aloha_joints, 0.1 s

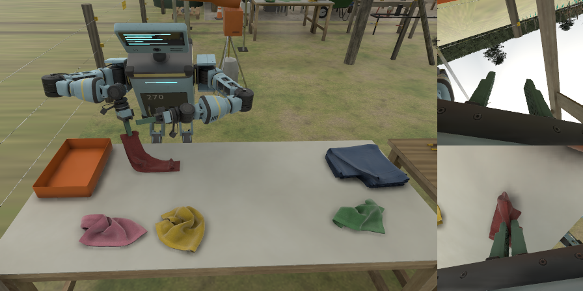R joints 128 49 -95 133 -96 78 -36, 415 -148 183, 26 15 -96, -81 -50 -30, 6. L joints 112 35 -86 104 -159 0 -143, 568 -50 335, 37 -93 3, 81 33 49, 50. Torso joints 411. Base. Camera 1580 203 931, -81 6 -58, 7 100 1
[1.948, 0.609, -1.508, 1.811, -2.782, 0.006, -2.503, 0.45, 2.231, 0.847, -1.649, 2.323, -1.670, 1.358, -0.624, 0.06, 0.411, 0.000, 0.000, 0.000]

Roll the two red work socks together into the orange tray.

[1.946, 0.609, -1.508, 1.810, -2.782, 0.006, -2.503, 0.45, 2.276, 0.850, -1.623, 2.282, -1.638, 1.353, -0.651, 0.06, 0.411, 0.000, 0.000, 0.000]
